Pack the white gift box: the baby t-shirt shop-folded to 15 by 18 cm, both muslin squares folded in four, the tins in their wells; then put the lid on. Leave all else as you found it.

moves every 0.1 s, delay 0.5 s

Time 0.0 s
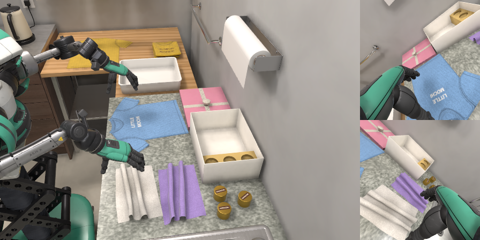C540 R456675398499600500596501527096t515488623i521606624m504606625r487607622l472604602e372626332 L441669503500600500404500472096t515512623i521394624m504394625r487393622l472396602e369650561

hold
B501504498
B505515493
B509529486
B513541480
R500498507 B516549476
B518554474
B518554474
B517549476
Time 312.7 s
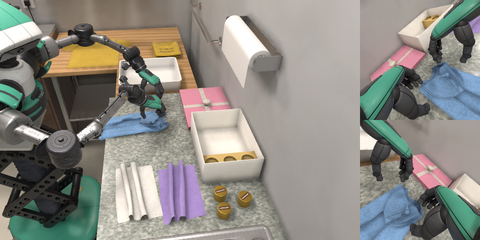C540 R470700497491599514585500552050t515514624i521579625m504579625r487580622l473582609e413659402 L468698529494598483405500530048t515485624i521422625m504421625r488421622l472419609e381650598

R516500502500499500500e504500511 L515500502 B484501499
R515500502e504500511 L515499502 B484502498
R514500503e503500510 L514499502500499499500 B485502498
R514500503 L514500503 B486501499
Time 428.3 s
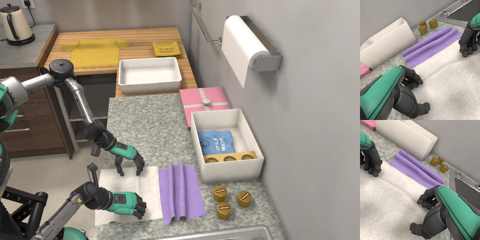C540 R459719388501598518598495518046t515516624i521577625m504577625r488578621l473579609e409645298 L455718430506598483400505492045t515483625i521423625m504423625r488422622l473420609e380653506

Ri500495500m500496500r500495500l500495500 Lt500495500i500505500m500505500r500505500l500504500
R501502500500500499500t500505500i500495500m500496500r500495500l500495500 Lt500495500i500505500m500505500r500505500l500504500
Rt500505500i500495500m500496500r500495500l500495500 Li500505500m500505500r500505500l500504500
Rt501506500i500495500m500496500r500495500l500495500 Lt500495500i500505500m500505500r500505500l500504500
Rt501507500i500495500m500496500r500495500l500495500 Lt500495500i500505500m500505500r500505500l500504500
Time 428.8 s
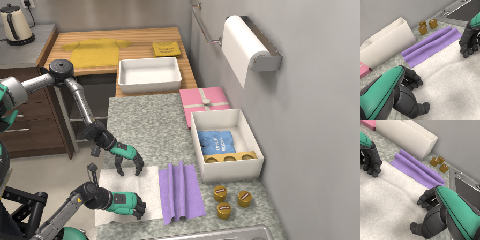C540 R459719388501598517598496518043t515517624i521575625m504575625r488575622l473577609e409645298 L455718430506598483400505492042t515483624i521426625m504425625r488424622l473422609e381653506

Rt500507499i500495500m500496500r500495500l500495500 Lt500495500i500505500m500505500r500505500l500505500
Rt500508499i500495500m500496500r500495500l500495500 Lt499494500i500505500m500505500r500505500l500505500
Rt500508499i500495500m500496500r500495500l500495500 Lt499494500i500505500m500505500r500505500l500505500
Rt500506500i500495500m500496500r500495500l500495500 Lt499494500i500506500m500505500r500505500l500506500
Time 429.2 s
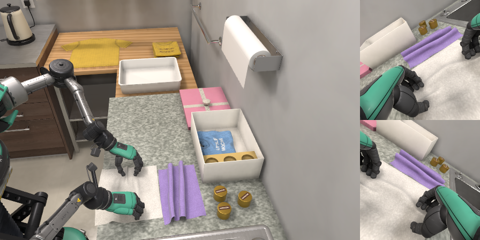C540 R458719388501598517598495518034t514519625i521568625m504569625r488568621l472569609e409646298 L455718430506598483400505492031t515478625i521433625m504432625r488432622l472428609e381653506

Rt500505500i500494500m500496500r500495500l500495500 Lt500494500i500506500m500505500r500505500l500506500
Rt500505500i500494500m500496500r500495500l500495500 Lt500494500i500506500m500505500r500505500l500506500
Rt500506500i500494500m500496500r500495500l500495500 Lt500494500i500506500m500505500r500505500l500506500
Rt500507499i500494499m500495500r500495500l500495500 Lt500494499i500506499m500505500r500505500l500506500
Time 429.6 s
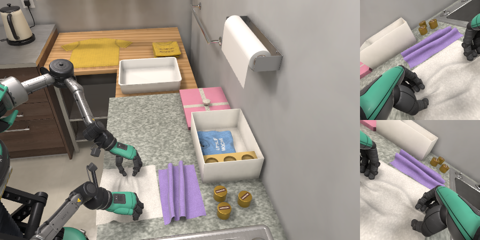C540 R459719388501598517598495518023t515525624i521562626m504565625r488562622l472563609e409646298 L455718430506598483400505492020t516473625i521439626m504437625r488438622l472433609e381653506

Rt500507500i500494499m500496500r500495500l501495500 Lt499494499i500507498m500505500r500505500l500506500
Rt500507500i500495499m500496500r500495500l501495500 Lt500494499m500505500r500506500l501506500
Rt500505500i500496499m500496500r500495500l500496500 Lm500505500r500506500l501506500
Rt500506499m500496500r500496500 Lt500498500m500505500
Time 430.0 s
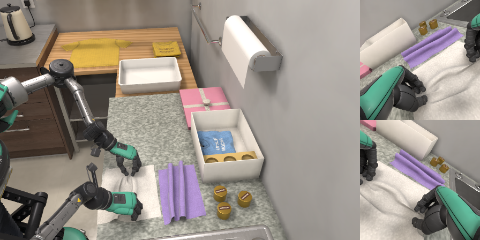C540 R459719388502598517598495518015t515528625i521556626m504560625r488557622l472558609e409646298 L455718430507598483400505492008t515467625i521445626m504441625r488443622l472440610e381653506

Rt500507499m500496500l500499500 L499503500i499501500m500505500
Rm500496501 Lt500496499m500501500
Rt500507500m500496501 Lt502478492i499510496m500504497
Rt500508499m500495500 Lt505462482i498520491m501509495
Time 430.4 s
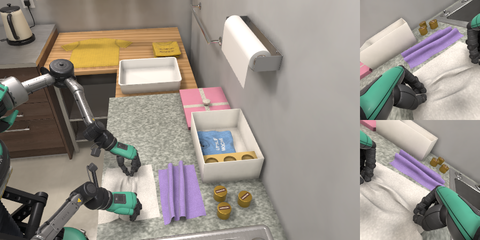C540 R459719388502598517598495518001t515536625i521549625m504554625r488550622l473551609e409646298 L455718430507598484400506492000t515463625i522449626m504447625r488450622l472448610e381653506

Rt500509499m500500499 Lt507453471i497526486m501513492
Rt501513495i499496498m500496497 Lm501513493
R500504499t503529486i498487494m501491495
Rt506546474i497477488m501484493 Lt507456472
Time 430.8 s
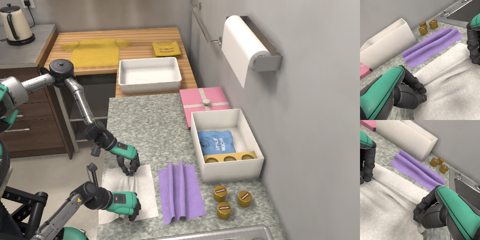C540 R459719388502598517598494518000t515538625i521548625m504551626r488547622l472549609e409646298 L455718430507598484400505492000t515463625i521449626m504450626r488453622l473451610e381653506

Rt507547471i496474486m502484492 Lt508457473i497526486
Rt507546472i496475486m501484492
R500502500 L500502502
hold
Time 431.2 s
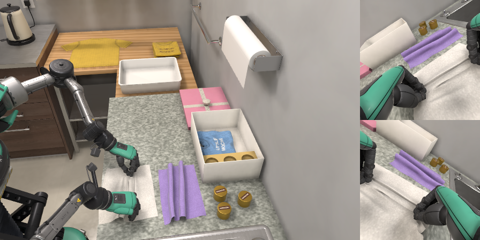C540 R459719388502598517598495518000t515541626i521549625m504551625r488547622l472549609e409646298 L455718430507598483400505492000t514459624i522449626m503451625r488454622l473451610e381653506

Lm504514493
hold
hold
hold
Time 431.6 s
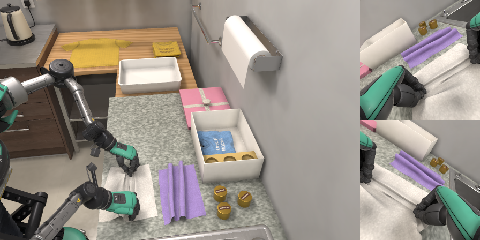C540 R459719388502598518598494518000t514545624i522548625m503550626r488547622l472549609e409646298 L455718430507598483400505492000t513455623i521451625m501450625r488454622l473451610e381653506

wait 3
R501499499 L501499501
R500494499 L500494501e500493500
R500489499t509539474 L500490501m503515492
R500486500t507531480i496478488m502487492 L499487500t507468481i497522489m503514493
R499487500t508534477i496476487m502486492 L499488499t506474487i498518491m502512494
R499490500 L500489499t504482492i498514494m502510495
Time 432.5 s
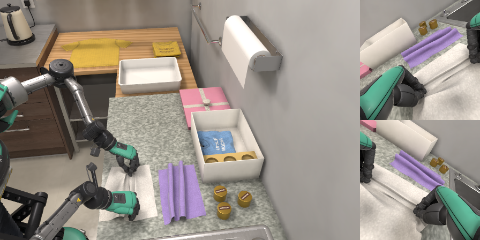C540 R459719388502598517598495518000t513548624i522549625m503550627r488547622l472549609e409646298 L455718430506598483400505492000t513454623i521451625m502449626r488454622l473451610e380653506

R500494500t501490503i499502500m501502499r500504500l500502500 L500494500t505483493i498511495
Rl500504500 Lm504510496
hold
Rt502504498i498494498m501497498
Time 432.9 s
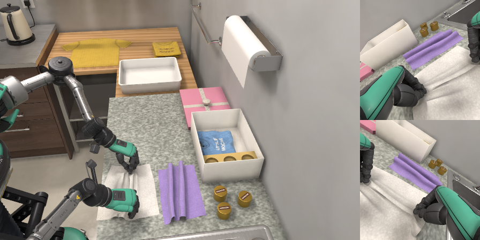C540 R459715388502598517598495518000t513554622i522548625m503548626r488547622l472549609e408644297 L455715430506598483400505492000t513453622i521451625m503448626r488454622l473451610e380650506

Rt502509494i499491497m500495497
Rt501503497i500494498m500497498
Rt500496500i500498500m500499500 Lt505481492
Rt499493501i500502500
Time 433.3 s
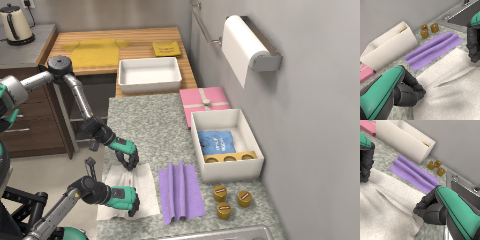C540 R459712388502598517598495518000t514552622i522550625m504551626r488550622l472552609e408643296 L455712430506598483400505492000t511454623i519452625m504447628r488454622l473451610e380649506

hold
Rt499494501i501502501m500501500 Lm500512494
Rt498495500
Ri502503501 Lt505482493
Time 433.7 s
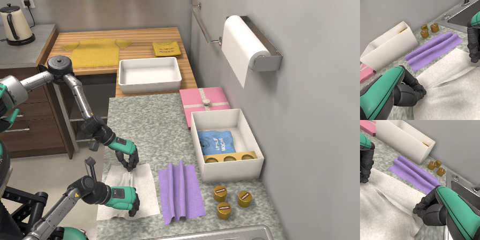C540 R459712388502598517598495518000t514552620i523548625m503550625r488551622l472553609e408643296 L455712430506598483400505492000t512454623i520453624m504447628r488454622l473451610e380649506

Lt505490497i501499501m502507496r500498500
Rt497495501i502504501 Lt502514503i502481504m501492500r498488503l498495501
Lt501532504i502452503m501471501r498473505l494482503
Rm499502501 Lt502549502i502451501m501453498r498454503l495463500
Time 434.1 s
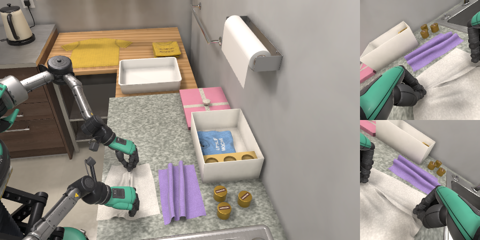C540 R459712388502598517598495518000t514550620i523548625m503549625r488551622l472553609e408643296 L455712430506598483400505492000t511454623i520453624m503447628r488454622l473451610e380649506

Rt496495500 Lt503545498i499459496r500458499l500459496
Ri502506502 Lt503531496m501478497r502467495l503467492
Ri503506502m500502501 Li498491497m501490497
Ll503492496
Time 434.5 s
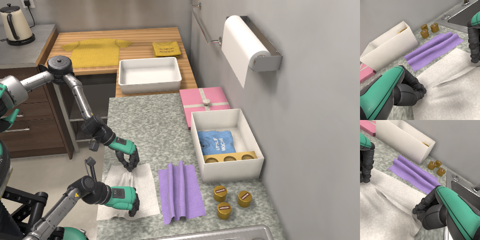C540 R459712388502598517598495518000t514549619i524547625m503549625r488551622l472553609e408643297 L455712430506598483400505492000t512457624i522446627m503442628r487447624l472449610e380649506

Rt496497500 Ll502494497
Rt496494501i500502500 Li500499500l501494497
Rt495484505i499516503m499508503r499505501l500501500 Ll500495497
Rt495461506i500534502m499531506r498518504l497510502
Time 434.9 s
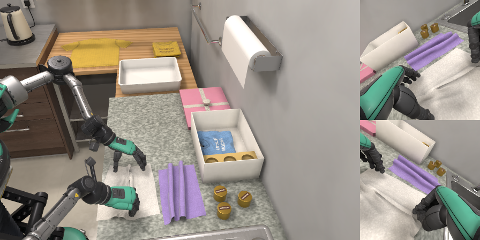C540 R459712388502598517598495518000t513548618i524549625m503549625r488551622l472553609e408643297 L455712430506598483400505492096t515508624i521397625m504398627r486398623l470404607e380649506

Rt497450503i498547499m499546503r499534504l496523502
Rt502458500i498538496m500544499r499542500l497537498
Rt503476498m502526496r502538496l500536494
Rt501488498i498511497l503524494
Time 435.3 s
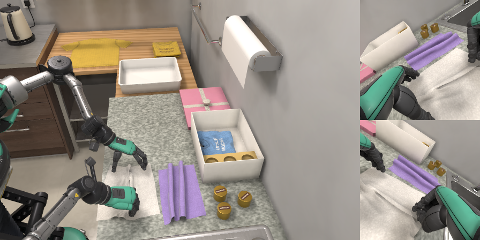C540 R459712388502598517598495518000t514546618i526552626m503549625r488551622l472553609e408643297 L455712430506598483400505492096t516512623i521394624m504394625r487394622l472398603e380649506

Rt502494499i498505498m502507498r501511497l503512495
Rt502497500i498503499l503507496
Rm500503499
Ri499500500
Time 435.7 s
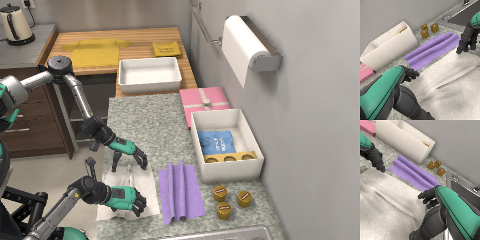C540 R459712388502598517598495518080t510499624i525596627m502592630r486583626l468576611e408643297 L455712430506598483400505492096t516512623i521394624m504394625r487394622l472397603e380649506

Rt501507502i499498501m500498500r500498500l500498501 Lt499494501i500502500m500503500r500501500l500502501
R500500500499499500500t501512502i499493502m500493500r500492500l500493503 L500499500501501500500t499489501i500507501m500508500r500507500l500506503
R500501501t501511501i500489501m500489499r500487500l500495503 L499500500t499485501i500512501m500513500r500511499l500510505
R499501502498498500500t501506500i500489500m500490499r500489500l500495502e502496503 L499501501502502500500t500487500i500514500m500513500r500510499l500511504
